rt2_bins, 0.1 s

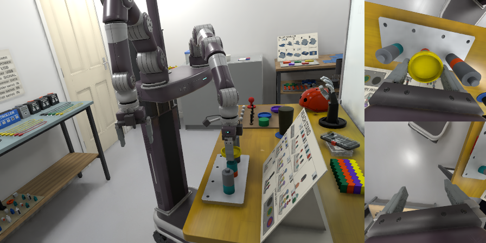R 174 -445 982, 0 -1 -100, 78 62 0, 94. L 424 -198 866, 0 -1 -100, -34 94 -1, 78. Base. Camera 850 -964 1364, -61 70 -37, 79 60 -13

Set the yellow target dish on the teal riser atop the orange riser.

0 128 128 128 128 128 128 0 128 128 126 128 128 128 69 128 128 128
